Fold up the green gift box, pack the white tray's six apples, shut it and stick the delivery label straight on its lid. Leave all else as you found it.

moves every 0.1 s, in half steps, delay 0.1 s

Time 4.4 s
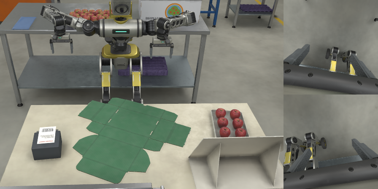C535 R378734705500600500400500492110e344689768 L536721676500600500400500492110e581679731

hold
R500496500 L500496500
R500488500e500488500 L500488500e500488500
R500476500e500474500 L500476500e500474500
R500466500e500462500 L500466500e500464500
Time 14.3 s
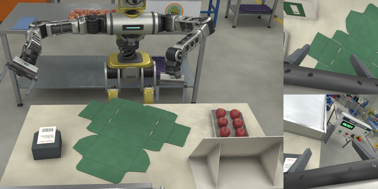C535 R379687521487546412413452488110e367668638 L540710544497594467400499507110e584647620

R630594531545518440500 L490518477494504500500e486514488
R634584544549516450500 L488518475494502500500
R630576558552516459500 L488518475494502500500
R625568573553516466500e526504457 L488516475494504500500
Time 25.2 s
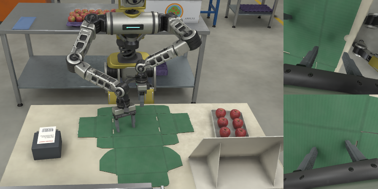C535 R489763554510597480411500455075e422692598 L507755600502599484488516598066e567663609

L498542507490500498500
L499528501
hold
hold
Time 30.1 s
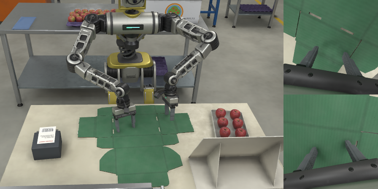C535 R489763554510598480411500455075e422692598 L546760576502598480464519591055e594669623

L481508479515468505500
L475508485515468505486
L469508490518468505500
L465506494520468504486e463510477
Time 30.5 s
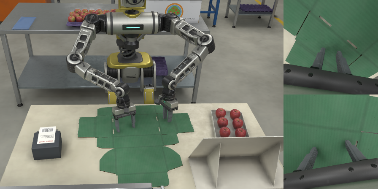C535 R489763554510598480411500455075e422692598 L542761573501600491442508581029e587672619

L460504498520468504500e460508477
L453504502518468502485e459512478
L444504510517468501500e457512479
L438504518517468498500e457510482
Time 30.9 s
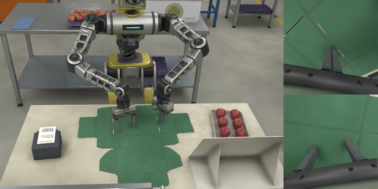C535 R489763554510598480411500455075e422692598 L532762574499600506424496565000e578675614

L439502525513466496500e464504487
L445502531509466498500e471500489
L457502530504470499500e488498495
L472502525501478499500
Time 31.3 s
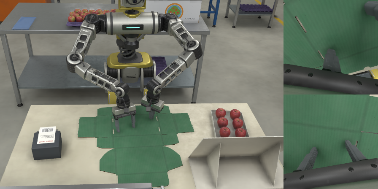C535 R489763554510598480411500455075e422692598 L519762580498599514410492543000e571675611

L488502514
L500502500500496500500
L515502481499490499500
L530502465496482496500
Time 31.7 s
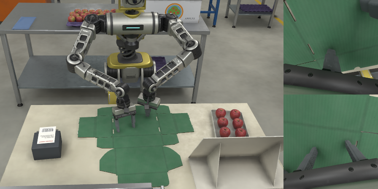C535 R489763554510598480411500455075e422692598 L517761582498599513407493536000e572675611

L544504463490474495500
L553504469486470496500
L553502481483468496500
L553500493479470498510e544474519
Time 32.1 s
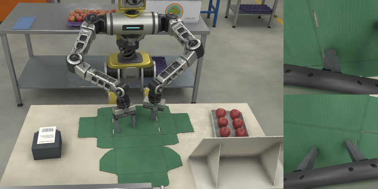C535 R489763554510598480411500455075e422692598 L527762576499600505401498516000e578673614

L554500500477472499506e548476524
L557498500479474500511
L566490478483478505500
L572482448485482508521
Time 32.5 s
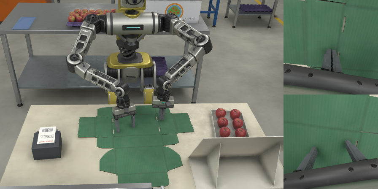C535 R489763554510598480411500455075e422692598 L539761575500599489400500496020e590669620

L556488419490490509500
L533496400495496510506e481514488
L521502389500498508500
L517502390498500507503
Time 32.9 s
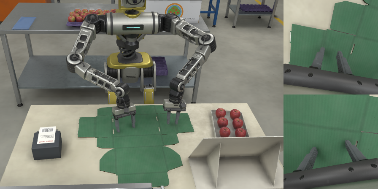C535 R489763554510598480411500455075e422691598 L550758557494598482401492489033e587672619

L513506413500502506500
L509502435498500504500
L505502463500500503500
hold
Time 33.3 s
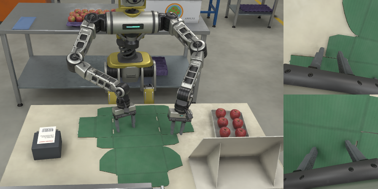C535 R489763554510598480411500455075e422691598 L553758541490598481401488489036e578678614

L499504496
hold
hold
L499514499
L499526499
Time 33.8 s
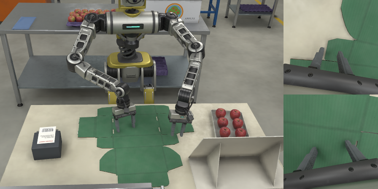C535 R489763554510598480411500455075e422691598 L553758540490598481401488489036e577679614

L497530497
L494526497
L486516496
R498532504 L478508496
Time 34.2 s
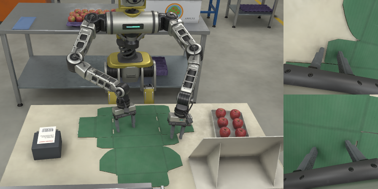C535 R489763554510598480411500455075e422691598 L552763540490598481401488489036e575682614

R501532504 L478508496500500500500
R504532504 L483504496
R505532506 L480484496
R507532505 L472462496
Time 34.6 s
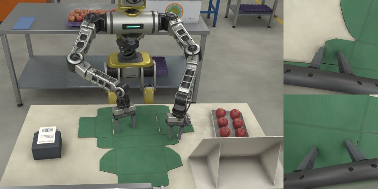C535 R489763554510598481411500455075e422691598 L550763540492598481401490488038e574681613

L462450494
L461454495500502506507
R501532504 L480478496499502511500
R496532504 L508504500499502517500
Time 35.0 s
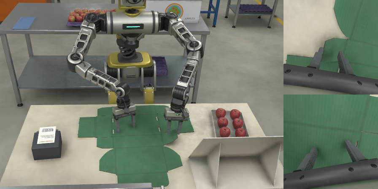C535 R489763554509598481411500455075e423691598 L547752539492598481401490489038e576676613

L527530503500500518500e525518515
R494532503 L528540501499500517500
L520546501498500513500
L511544498498500510500
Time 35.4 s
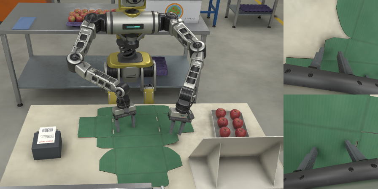C535 R489763554510598480411500455075e422691598 L551758540480596480403477490036e580681616

L503528497
L500512497
hold
hold
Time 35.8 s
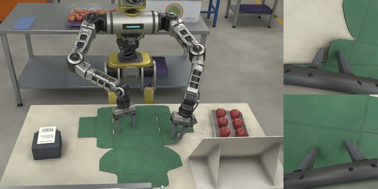C535 R489763554510598480411500455075e422691598 L552762540477595479404474490036e579684617

L488506495
L475502493
L466482493
L469460493
L455444492501502499500
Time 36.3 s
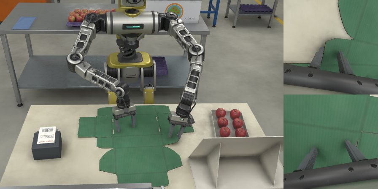C535 R489763554510598481411500455075e422691598 L549759540478595480404475489038e579681616

L435446491502502496494e480458483
L413466487497500497500
L404492487494498500500
L402518487495498510500
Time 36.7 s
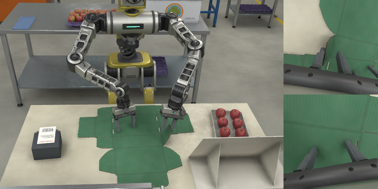C535 R489763554510598480411500455075e422691598 L534749538480596478403477490032e572675612

L410540487498500518500
L437552490498500518500
L464550493498500513500
L485532495
